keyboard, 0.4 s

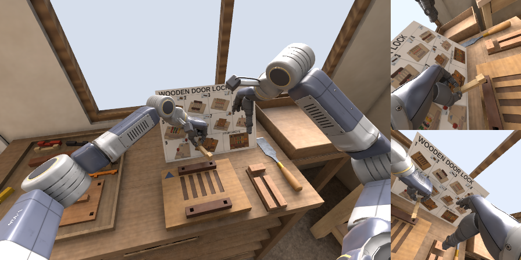R 150 330 443, 0 100 0, -17 0 99, 96, tips 15 -12 123, 21 106 124, 4 106 125, -13 107 122, -28 104 102. L 12 477 480, 8 100 -4, -81 4 -58, 3, tips 15 -35 124, 16 -61 125, 6 -45 63, -10 -42 56, -22 -41 51. Base. Head -10 40. Camera 578, 0 65 76, 100 0 0

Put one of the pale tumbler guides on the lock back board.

R> a2 r1 s2 L> a2 r1 s2 x3 B -17 77 -10.4
